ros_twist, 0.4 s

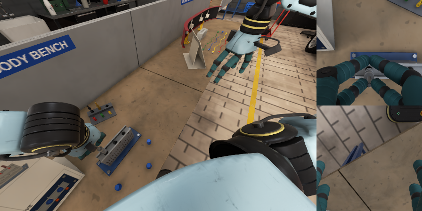R 314 -420 328, 0 0 -100, 0 100 0, 112, tips 19 -66 131, 19 66 131, -19 66 131, -19 -66 131. L 331 120 200, 30 17 -94, 51 -86 1, 0, tips 19 7 131, 19 -7 130, -19 -9 131, -19 10 131. Base. Camera 119 -35 569, 55 -27 -79, -45 -90 0

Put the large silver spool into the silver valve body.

right_twist: {linear: {x: 0.000, y: 0.000, z: 0.000}, angular: {x: 0.00, y: 0.00, z: 0.00}}
right_gripper: {position: 0.112}
right_thumb: {thumb_x: 0.000, thumb_y: 0.000, thumb_z: 0.000}
right_index: {index_x: 0.000, index_y: 0.000, index_z: 0.000}
right_middle: {middle_x: 0.000, middle_y: 0.000, middle_z: 0.000}
right_ring: {ring_x: 0.000, ring_y: 0.000, ring_z: 0.000}
left_twist: {linear: {x: 0.002, y: 0.001, z: -0.032}, angular: {x: 0.00, y: 0.00, z: 0.00}}
left_gripper: {position: 0.000}
left_thumb: {thumb_x: 0.000, thumb_y: 0.000, thumb_z: 0.000}
left_index: {index_x: 0.000, index_y: 0.000, index_z: 0.000}
left_middle: {middle_x: 0.000, middle_y: 0.000, middle_z: 0.000}
left_ring: {ring_x: 0.000, ring_y: 0.000, ring_z: 0.000}
cmd_vel: {linear: {x: 0.000, y: 0.000}, angular: {z: 0.000}}
